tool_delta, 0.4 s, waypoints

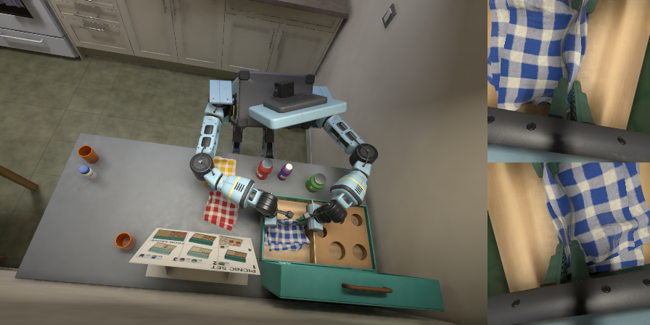R 288 1072 228, 38 92 -11, -9 -8 -99, 8. L 406 1073 222, -40 92 -4, 8 8 99, 7. Base. Camera 1111, 12 90 43, 99 -13 0

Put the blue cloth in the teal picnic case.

R497491505505500502498 L498509503495500498498 B500500500
